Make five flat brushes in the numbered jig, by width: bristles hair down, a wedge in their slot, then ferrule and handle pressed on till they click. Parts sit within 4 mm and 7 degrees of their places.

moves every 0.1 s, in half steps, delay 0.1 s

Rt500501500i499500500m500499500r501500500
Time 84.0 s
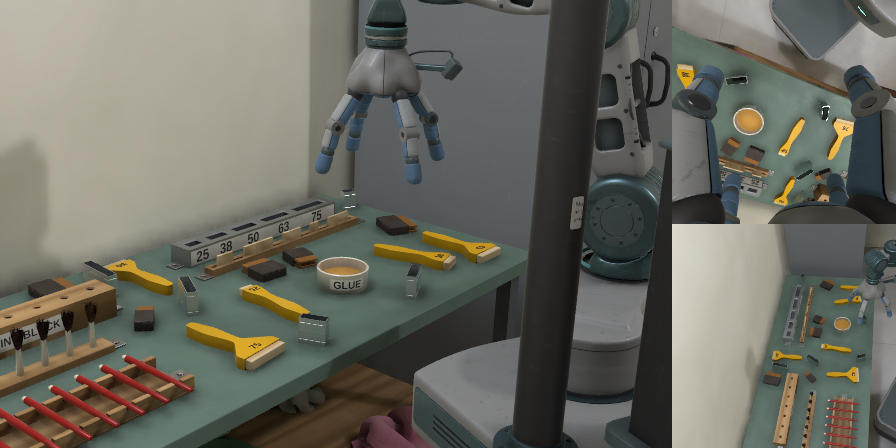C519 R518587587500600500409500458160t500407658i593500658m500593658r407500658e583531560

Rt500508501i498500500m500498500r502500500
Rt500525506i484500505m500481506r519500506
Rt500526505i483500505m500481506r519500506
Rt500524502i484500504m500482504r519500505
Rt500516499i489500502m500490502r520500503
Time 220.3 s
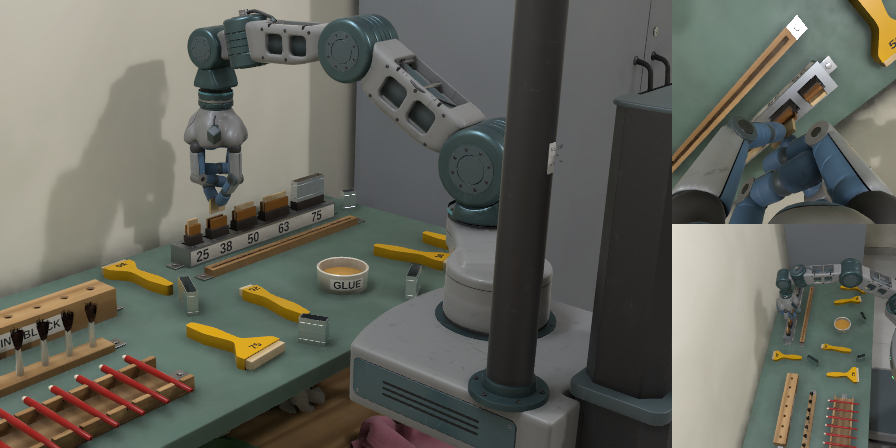C519 R450624656498600502425497566000t500489657i485500628m500508656r523500597e509553612

hold
hold
R500504500499502499500
R499508501
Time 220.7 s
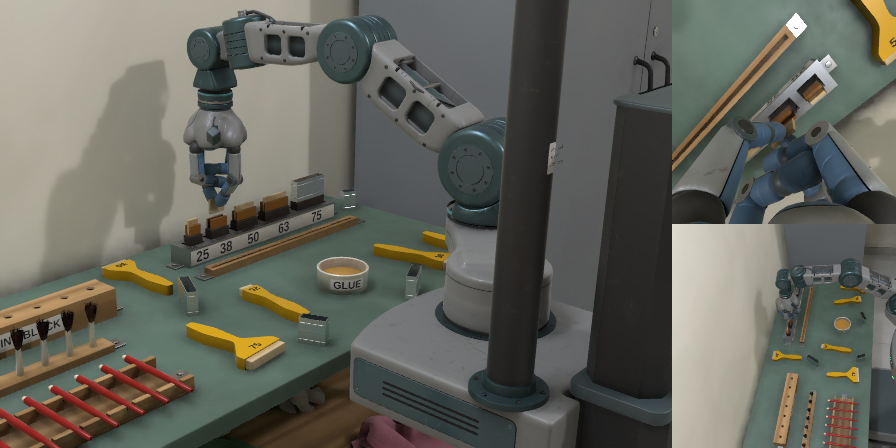C519 R450625656498600502425497566000t500489657i485500628m500508656r523500597e509553612

R499512501
R500512500
R500510500
R500510500
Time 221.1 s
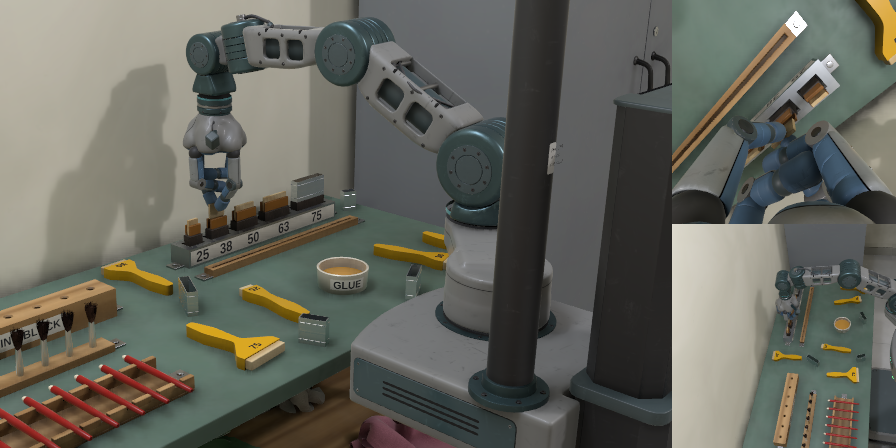C519 R450627656499600502425498566000t500489657i485500628m500508656r523500597e508554613

R500510500e500514503
R500510500e501512501
R500512500
R499510499
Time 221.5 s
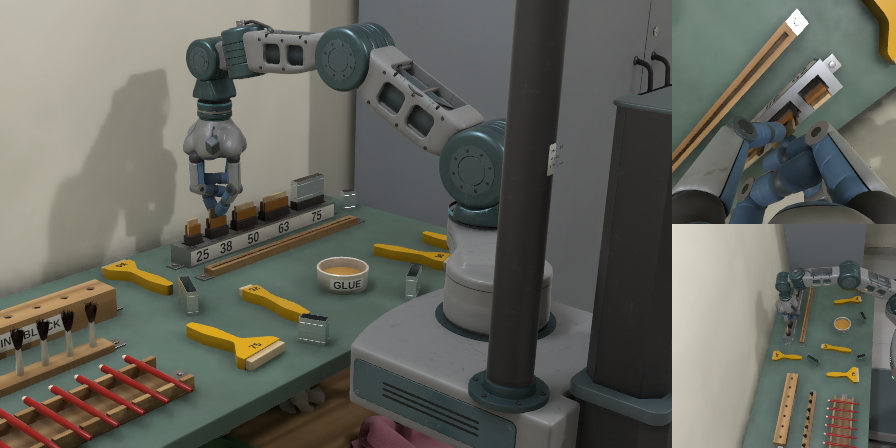C519 R449629656499600502425498566000t500489657i485500628m500508656r523500597e508556613

hold
R500502500
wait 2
Rt500495500m500506500
Rt500489498m500508500
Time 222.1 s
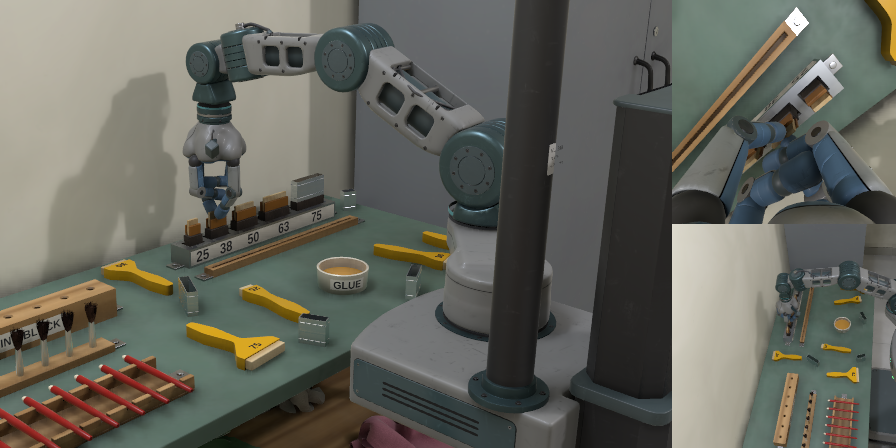C519 R449630656499600502425498566000t500489657i485500628m500508656r523500597e508556613

hold
Rt500488499m500508500
Rt500491501m500508500
Rt500495502m500508501
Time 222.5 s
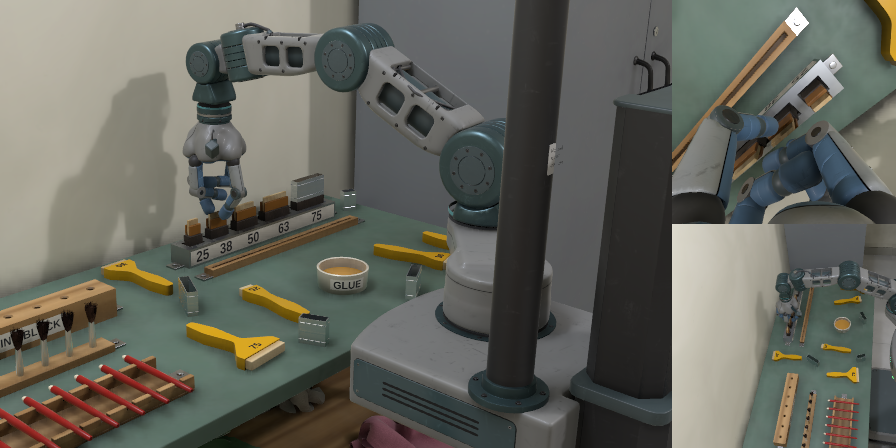C519 R449630656499600502425498566022t500476655i485500628m500517656r523500597e508556613

Rt500499502m500506501
hold
hold
hold
R504480499
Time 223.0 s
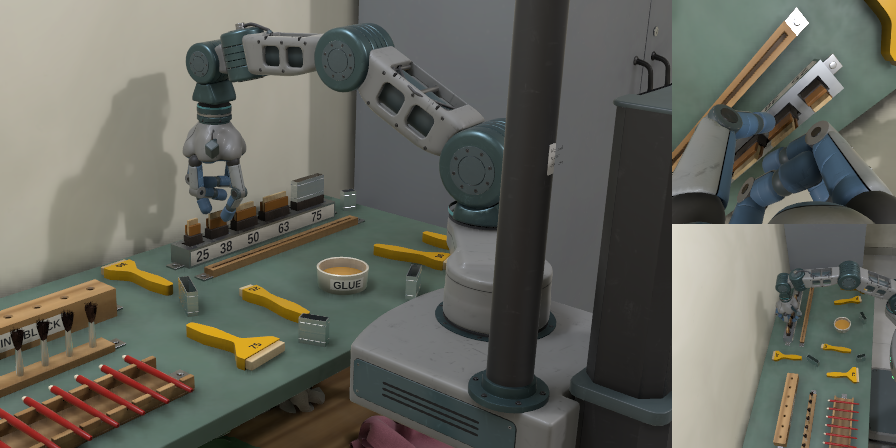C519 R449630656499600502425498566032t500473658i485500628m500524657r523500597e508556613

R511460494
R537454480500496500500
R565460466500490500500
R588468455500486500500
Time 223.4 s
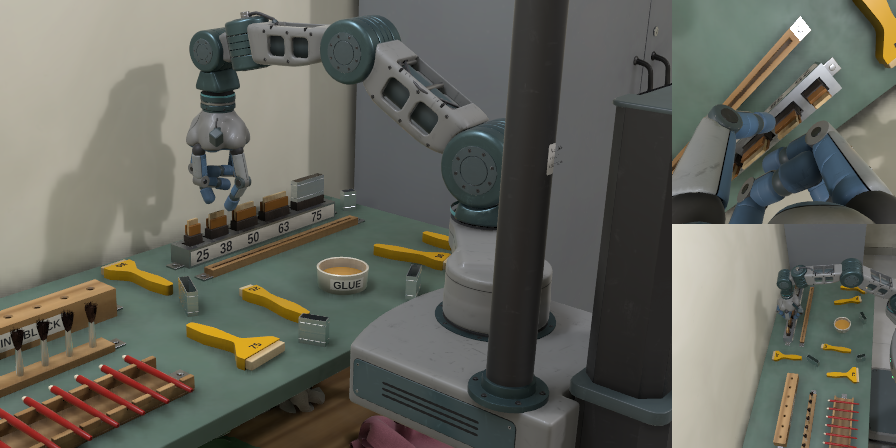C519 R453624654499600502424498565032t500474658i485500628m500524657r523500597e512551611

R598478448499484499500
R604488445499482499500
R606492445499482499500e596462452
R606496445497484497500e592466451
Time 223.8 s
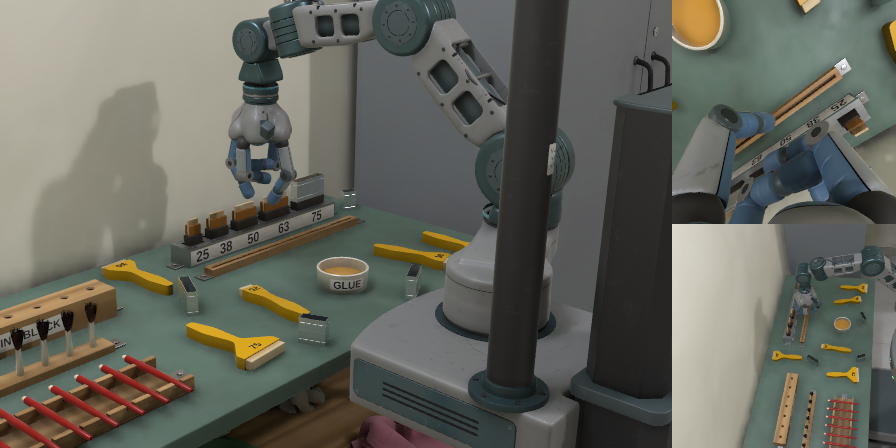C519 R473619644498600502417497556032t500474658i485500628m500524657r523500597e532539602

R604500445497484497500
R602506447499482499500
R604508445497482500500
R605512444497484500500
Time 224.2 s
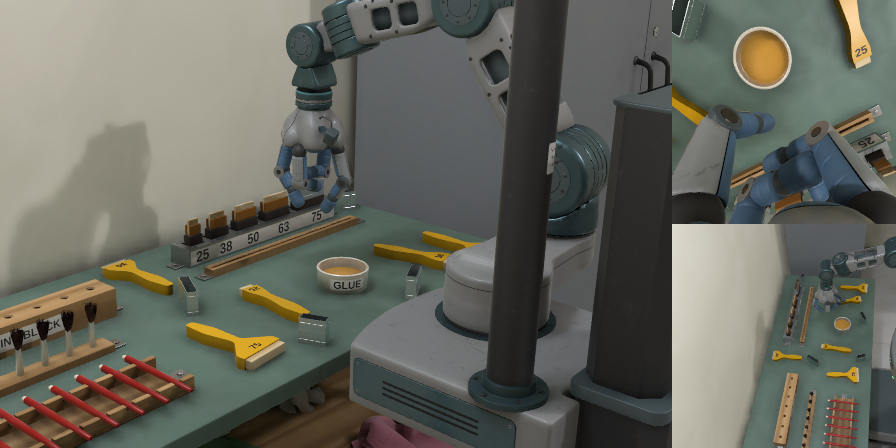C519 R495619632499600502411498545032t500474658i485500628m500524657r523500597e551531591

R602516447497484497500
R601522448497484497500
R599526450499484499500
R589534454499486499500
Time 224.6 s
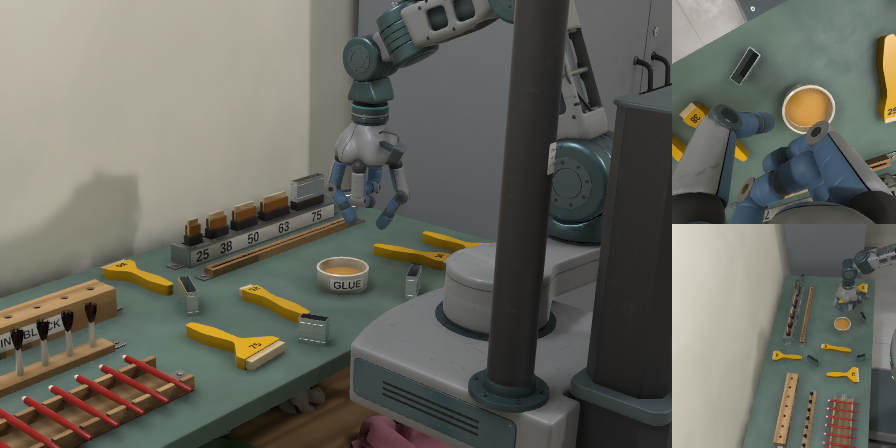C519 R517623621499600501406499534032t500474658i485500628m500524657r523500597e568525579

R574540461499488499500
R547540476499492499500e516504482
R524534487
R509520494
